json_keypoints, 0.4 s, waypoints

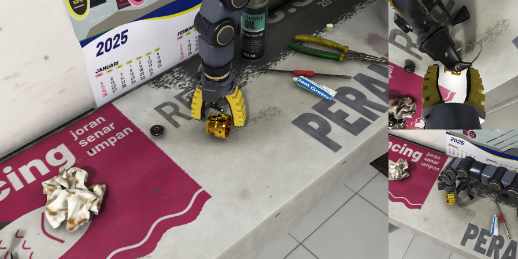R 567 134 50, -1 0 -100, -75 66 1, 51. Camera 785 619 564, -23 -66 -72, -92 39 -6
{"arm": {"points": [568.0, 134.5, 169.6, 593.8, 110.9, 49.4, 540.2, 157.7, 49.8]}}

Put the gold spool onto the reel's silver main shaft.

{"arm": {"points": [567.4, 134.8, 170.0, 583.5, 119.9, 49.9, 550.1, 148.9, 50.0]}}
